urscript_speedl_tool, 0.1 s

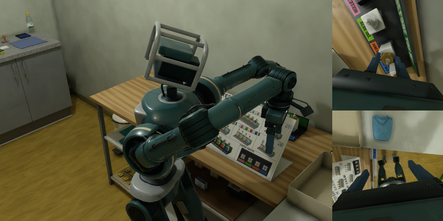R 313 627 878, 0 100 0, -47 0 -88, 110. L 587 965 1623, -1 100 0, 99 1 14, 41. Base. Camera 1073, -2 50 87, 100 4 0

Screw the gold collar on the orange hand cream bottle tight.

speedl(in_tool([0.000, 0.000, 0.000, 0.00, 0.00, 0.00]), a=5) # right
rq_move(0) # right
speedl(in_tool([0.004, -0.001, 0.001, 0.00, -0.01, -2.16]), a=5) # left
rq_move(161) # left
set_base([0.000, 0.000, 0.00])
